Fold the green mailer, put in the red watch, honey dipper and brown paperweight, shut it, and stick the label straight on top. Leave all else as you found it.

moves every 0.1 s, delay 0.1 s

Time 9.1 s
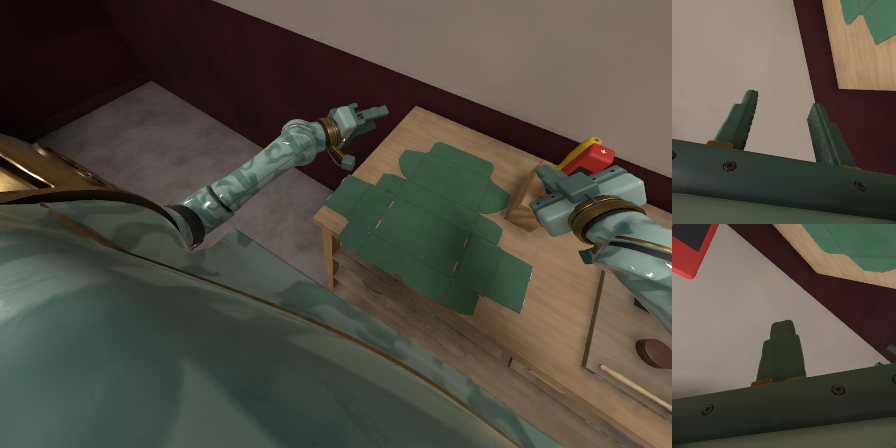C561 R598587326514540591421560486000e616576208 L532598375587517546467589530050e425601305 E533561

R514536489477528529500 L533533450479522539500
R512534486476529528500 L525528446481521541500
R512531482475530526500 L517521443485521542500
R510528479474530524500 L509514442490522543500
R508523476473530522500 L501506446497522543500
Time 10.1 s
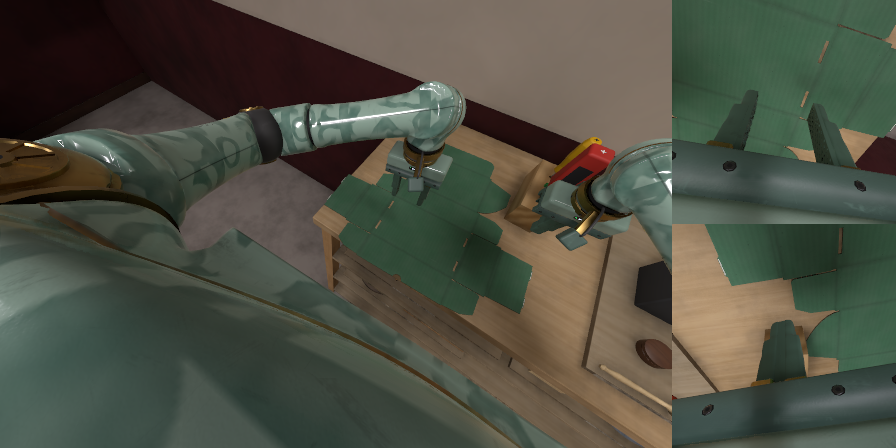C561 R607613308510598516417500555000e612574229 L543615329506600497417506555050e467574336 E533561

R500499500499500500500
hold
hold
hold
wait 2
L500499499
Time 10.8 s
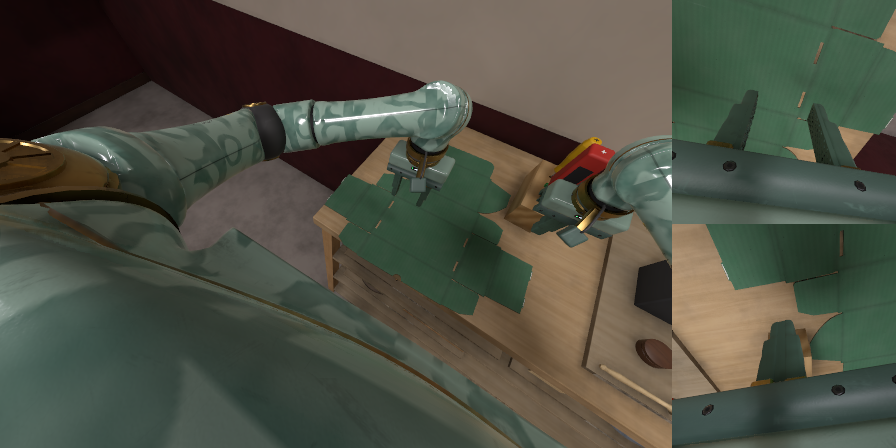C561 R607613308510598514417500556000e612574230 L543615329504600497417505555050e469572336 E533561

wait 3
E492499
E469495
E436489
E402484
E378480
E368478
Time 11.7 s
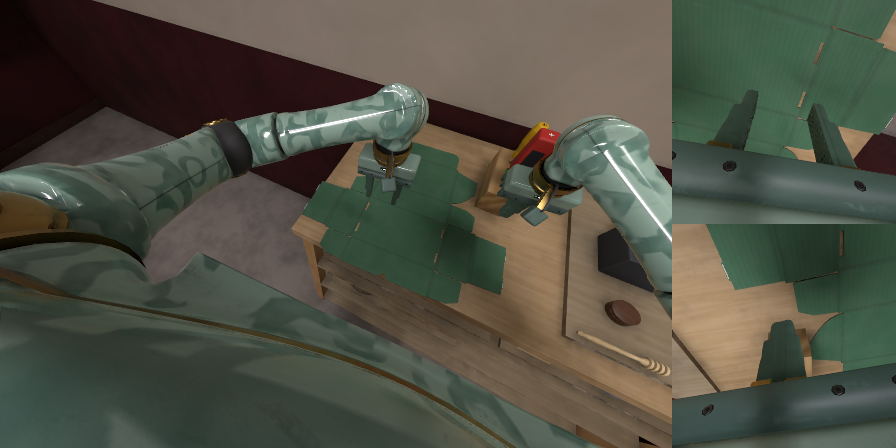C560 R590613328507598516407500538000e611574253 L523615335505600498407505538050e449572327 E521559

E376479
E400483
E436489
hold
hold
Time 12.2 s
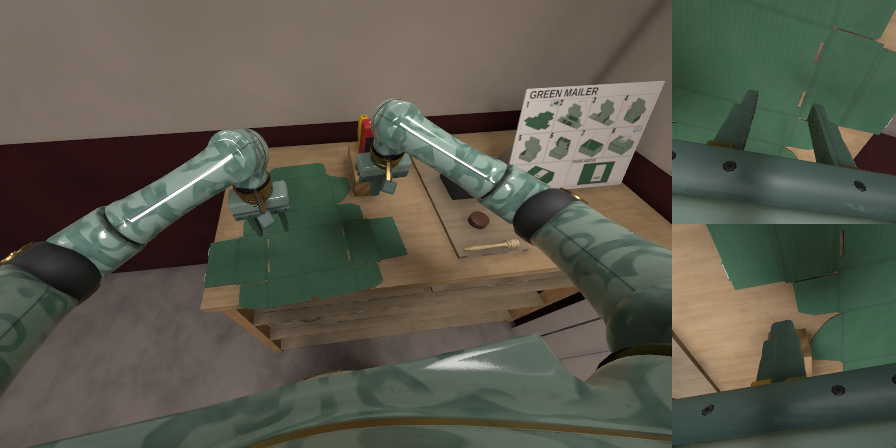C554 R523615362497598517402500480000e582576310 L463617330505600501402505480050e406574283 E488553

hold
hold
hold
hold
R499513504 L501512498500501500500
R498527509 L501526497
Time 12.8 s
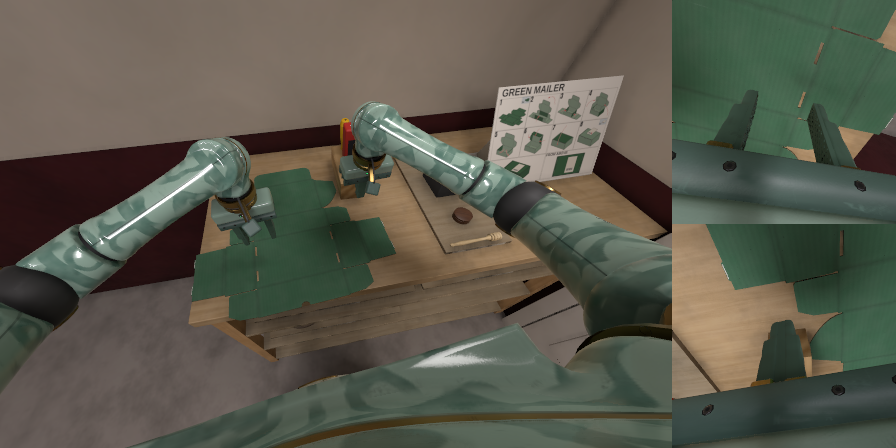C553 R517615362496598517403500476000e578576314 L459617328505600501403505475050e404574278 E485553

R498540514 L501539497500502500500
R497545517500501501500 L501544497500502500500
R497546515 L501544497
R497540512 L501538497
R497530507 L500528498501501500500
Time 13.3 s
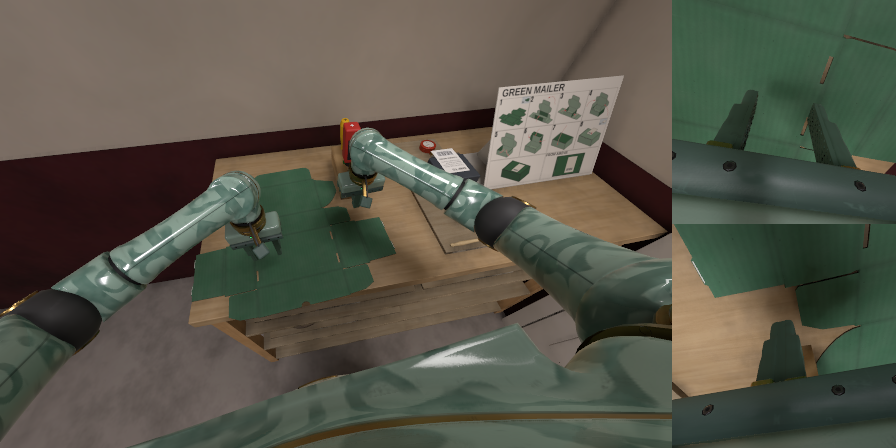C553 R516634369496599516403499477000e572583311 L460636327505600501403505478050e407584273 E485553

R497520501 L500518499
R493509498 L500508500
R489502498
R490498499 L500507499
R494495500
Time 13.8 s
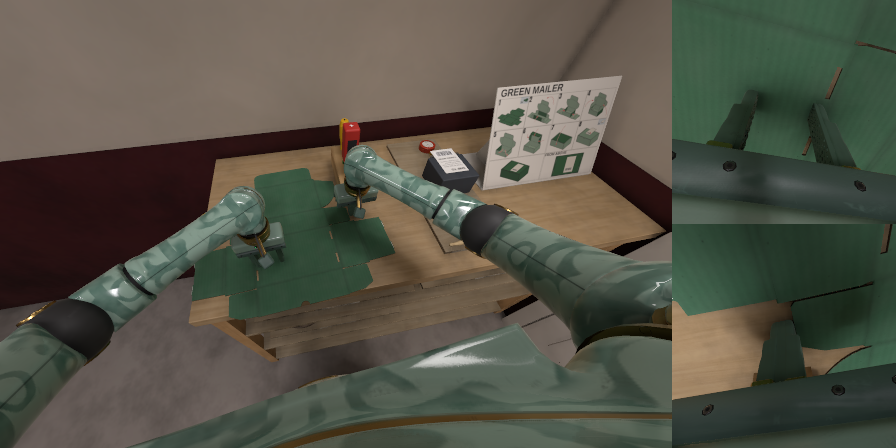C553 R513643371496598517403500477000e566586311 L460643328504600501402504478050e409587272 E485553

R495488499
R494482499
R490478498
R486478497
R481478495
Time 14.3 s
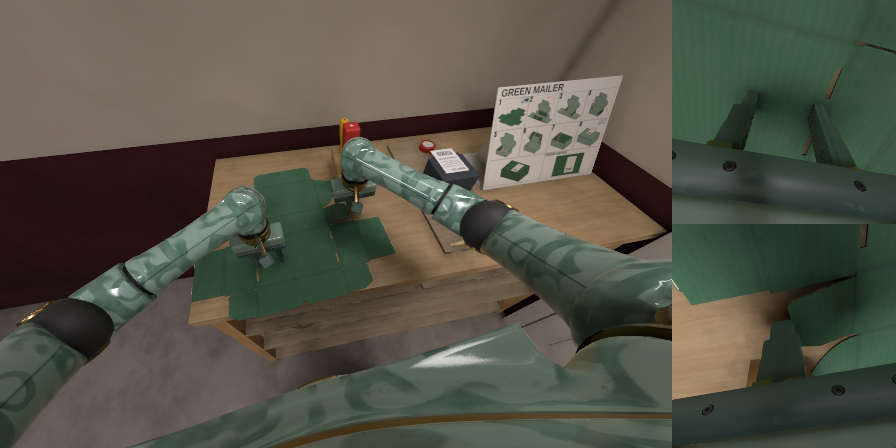C553 R512637370496598517403500477000e566584312 L460643327503600501402504478050e409587272 E485553

R477481494
R473486493
R470491492
R470497493499500502500
R470502493499500504500 L500507499
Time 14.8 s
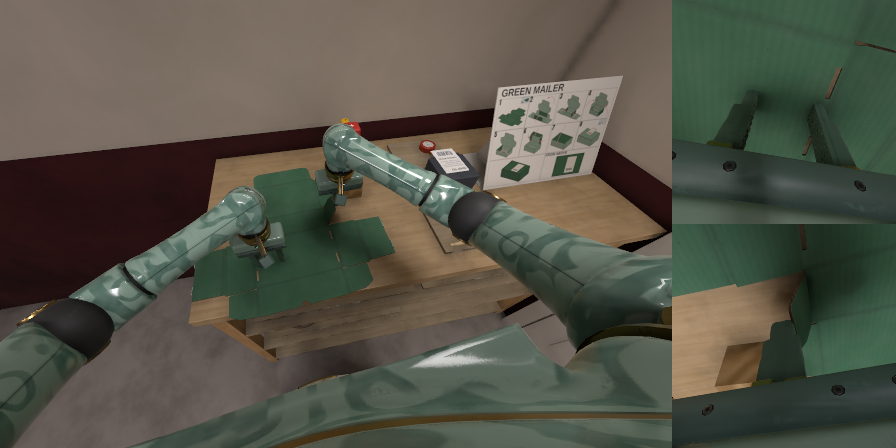C553 R501628367496599517403500477000e560581314 L460643328504600501402504478050e409587272 E485553

R472512493499500506500
R474520494498500508500
R482526496498500507500
R489527498499500506500
R495522499499500504500
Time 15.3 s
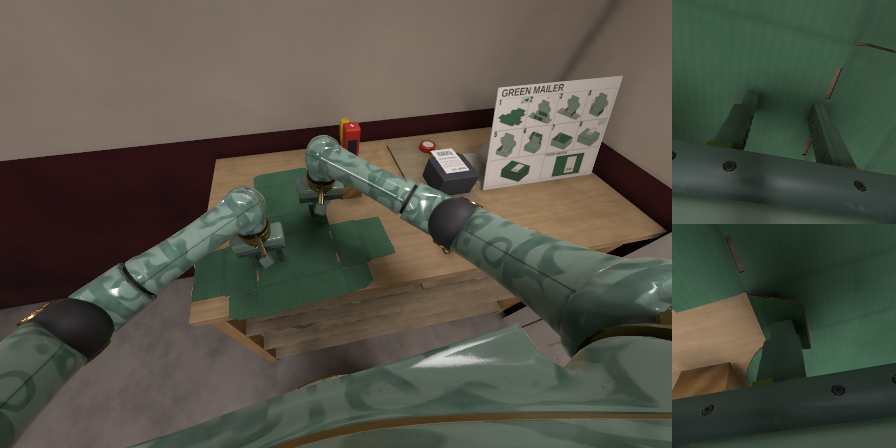C553 R487635364486598514403489477000e552584312 L460643328504600501402504478050e409587272 E485553

R499514500
R502501500
R506490498
R515478490501500498500
R524472481501500497500
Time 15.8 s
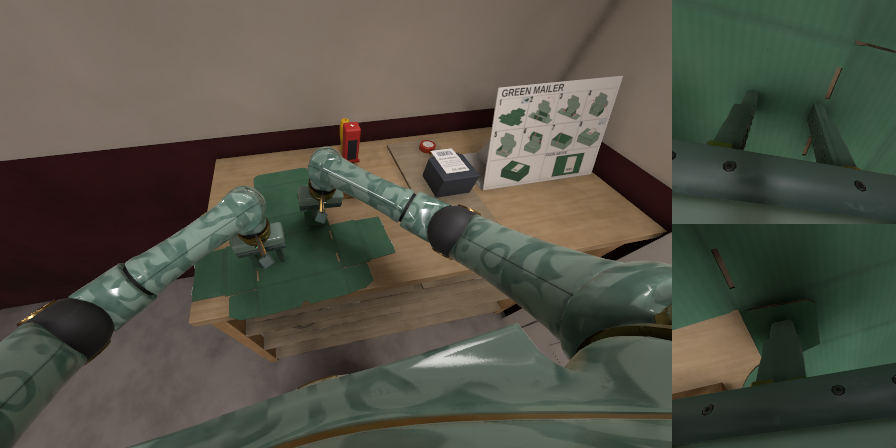C553 R487639364482597514404486477000e553586311 L460643328504600501402504478050e409587272 E485553

R531476471500500495500
R535486465498500493500
R538496461495500492500
R541503459493499493500
R542506459491499494500
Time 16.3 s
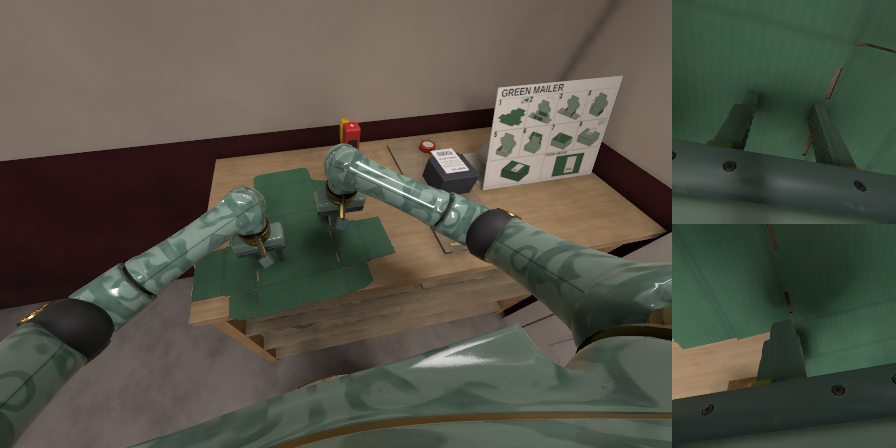C553 R502630348491599513403494477000e571587309 L460643328504600501402504478050e409587272 E485553

R542507458491500494500
R539510460493500495500
R536516462495500496500
R528522470496500498500
R519525478
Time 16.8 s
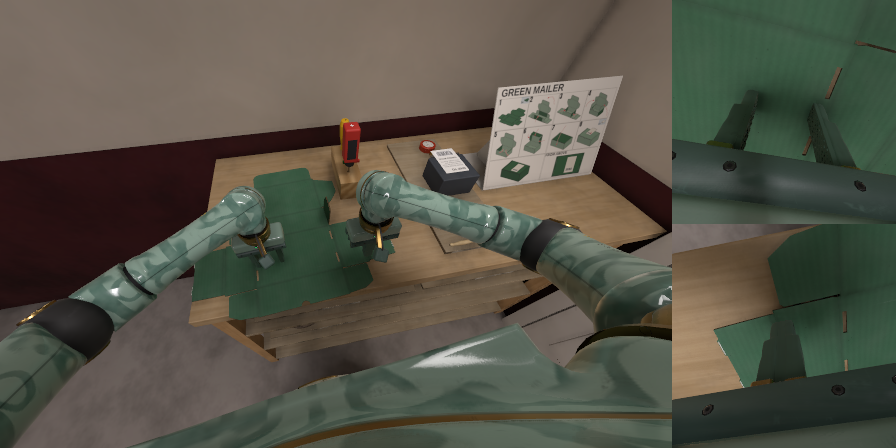C553 R522634327499600502403499477000e590586302 L460643328504600501402504478050e409587272 E485553

R509522488
R501516496
R493509499e492509497
R488502498
R490497498
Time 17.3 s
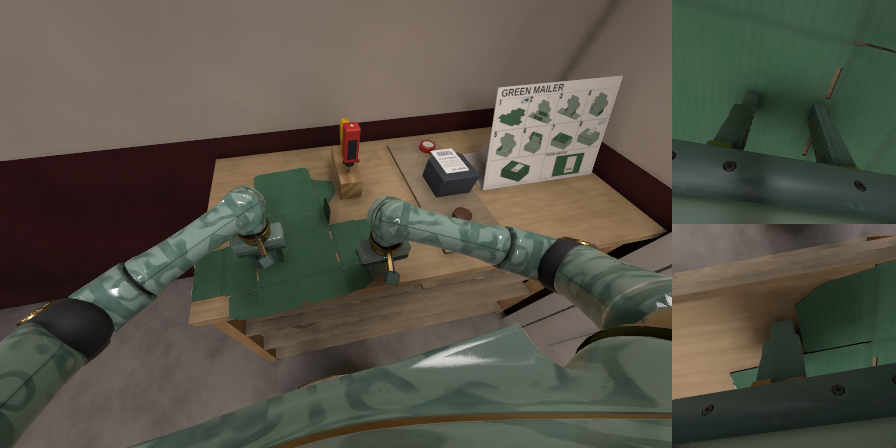C553 R526644321500600500403500477000e594590295 L460643327504600501402504478050e409587272 E485553

R494493500
R495488500 L501507499500500498500
R494482500
R490479499
R486478498
